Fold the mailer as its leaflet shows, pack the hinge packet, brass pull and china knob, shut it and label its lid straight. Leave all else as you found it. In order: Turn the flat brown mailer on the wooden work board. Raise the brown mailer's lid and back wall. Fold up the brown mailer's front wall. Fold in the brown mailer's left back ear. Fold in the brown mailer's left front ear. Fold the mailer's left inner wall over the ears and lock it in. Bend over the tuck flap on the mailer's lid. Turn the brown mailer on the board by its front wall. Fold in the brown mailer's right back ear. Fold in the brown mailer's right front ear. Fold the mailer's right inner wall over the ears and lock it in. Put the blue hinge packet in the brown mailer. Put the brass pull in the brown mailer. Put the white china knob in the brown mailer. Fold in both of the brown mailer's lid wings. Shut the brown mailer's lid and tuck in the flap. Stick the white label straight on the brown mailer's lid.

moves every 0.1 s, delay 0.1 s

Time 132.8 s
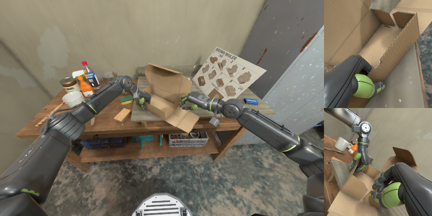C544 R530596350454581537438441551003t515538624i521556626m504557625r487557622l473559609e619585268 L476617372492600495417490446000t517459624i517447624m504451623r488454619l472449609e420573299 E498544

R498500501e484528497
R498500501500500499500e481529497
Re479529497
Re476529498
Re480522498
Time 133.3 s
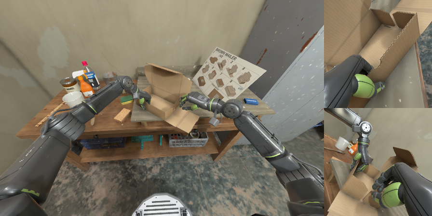C544 R530596350454581537437441551003t515538624i521556626m504557625r487557622l473559609e609601266 L476617372492600495417490446000t517459624i517447624m504451623r488454619l472449609e420573300 E498544

hold
hold
hold
R511511488505499506500
R522521475510498512500e513515444
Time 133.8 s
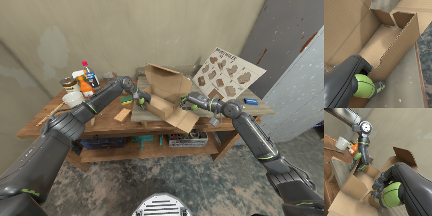C544 R532598348451578539439438549003t515538624i521556626m504557625r487557622l473559609e608605261 L476617372492600495417490446000t517459624i517447624m504451623r488454619l472449609e421573299 E498544

R528526469511498515500e503522434
R528525470511499515500e485528437
R528526471511499515500
R527527472511499514500
R525533475510499513500
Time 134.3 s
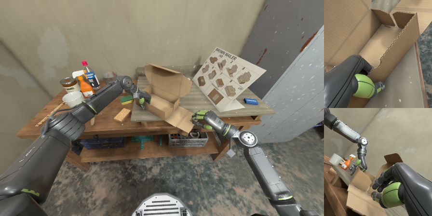C544 R547610331432552552459415532003t515538624i521556626m504557625r487557622l473559609e598619229 L476617372492600495417490446000t517459624i517447624m504451623r488454619l472449609e420573300 E498544

R520539480508499511500
R508545491505499506500
R496545503
R483530513
R475511519
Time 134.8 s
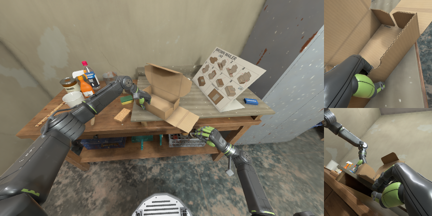C544 R549630328427540555468408524003t515538624i521556626m504557625r487557622l473559609e583626227 L476617372492600495417490446000t517459624i517447624m504451623r488454619l472449609e420573300 E498544

R474496522499500499500e495502516
R477487521498500498500
R484473518497500496500
R490462515495501494500t500497501i500503500m500503500r500503500l500503500
R492458516494501492500m500504500
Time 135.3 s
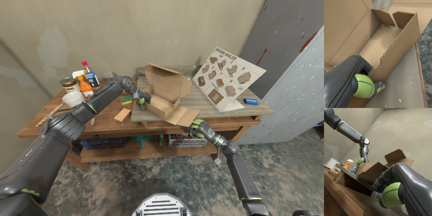C544 R539621338429547553463411528004t515537624i521556626m504556625r487557622l473560609e586625235 L476617372492600495417490446000t517459624i517447624m504451623r488454619l472449609e421573300 E498544

R489460518493500490500t500494500i500506500m500507500r500505500l500505500
R486464520491500489500t500494500i500506500m500509500r500506500l500506500
R483468522491500489500m500509500
R482474523492501490500t500497500m500507500
R482481522493501492500t500495500i500505500m500508500r500505500l500504500
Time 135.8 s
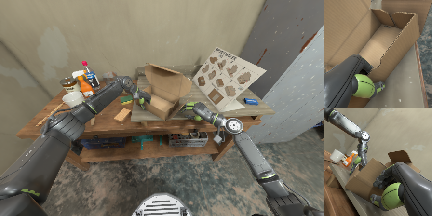C544 R532603348441567545447426540020t515530625i521564626m504566625r487565622l473567609e604611254 L476617372492600495417490446000t517459624i517447624m504451623r488454619l472449609e420573300 E498544

R481485521494500493500t500495500m500507500l500504500
R482487521494500493500
R483490520494501493500
R484495518494501493500t500497500i500503500m499504501r500502500l500502500
R484499517494500492500i500502500
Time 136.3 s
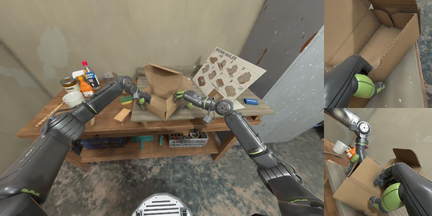C544 R523597358451579537437439548030t515525625i521569626m504573625r487569622l473571609e600604273 L476617372492600495417490446000t517459624i517447624m504451623r488454619l472449609e420573300 E498544

R484502517495500493500t500499500i500501500m499501501r500501500
R487510517500500499500m500500501
R491519517504500505500i500502500
R496523515502501503500m500500501
R499521512499502498500t500502500i500500501m500495500r500497500l500497500
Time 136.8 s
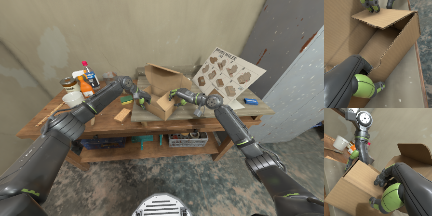C544 R518602366452580536437440549032t515524624i521570625m504573626r487570622l473572609e593605279 L476617372492600495417490446000t517459624i517447624m504451623r488454619l472449609e420573300 E498544

R498516508494502492500t500507498i500496499m500498499r500495500l500495500
R496515507490501487500t499507499i500495499
R495514507488499485500i500495499m500498499
R495514507488497485500t498503500i499494499r500498499
R495515505488496485500i499496499
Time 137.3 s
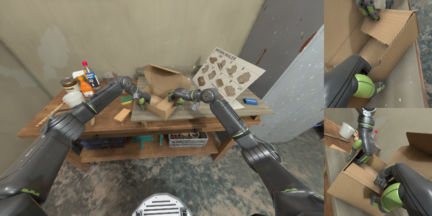C544 R518605368470593523426462556024t518530623i521568625m504571625r487566622l473568609e591597288 L476617373491600495417490445000t517459624i517447625m504450623r488454619l472449609e420573300 E498544

R495517504489495485500
R494523504491492487500
R495529503493490490500
R496523501495493495500
R497517500498497498500t499506500i500500501
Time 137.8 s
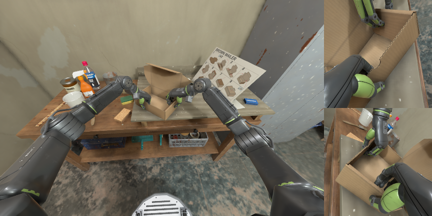C544 R518611368487599508414485549025t516528623i520565624m504571625r487564621l473568609e585590296 L476617372492600495417490445000t517459624i517447625m504451623r488454619l472449609e421573300 E498544

hold
Rt500508499i500498500m500499500
Rt500509498i500497499
Rt500510497m500498499
Rt500510497i500497499r500499500
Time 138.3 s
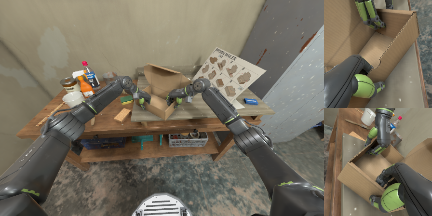C544 R518611368488599508414485549022t516529623i520564624m504569625r487564621l473568609e585590296 L476617373492600495417490445000t517459624i517447625m504451623r488454619l472449609e420573300 E498544

R497510501499499500500t500511497i500496499
Rt501512498m500499500
R497509501t501512497i500495499
R498508500t501513497m500499500
R499507500t501514496i500494499
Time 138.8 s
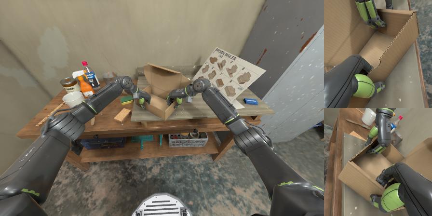C544 R518611368488599508414486549019t516531623i520563624m504568624r487564621l473568609e585590296 L476617373492600495417490445000t517459624i517447625m504451623r488454619l472449609e420573300 E498544

R499506500t501514496m500499500
R499505499t501515495i500491498m500497499r501498500l500498500
R500505498t501516495i500490497
R500504498t501516495i500488497m500497499
R500503498t502517495i500486496m500498500r500497499l500499500
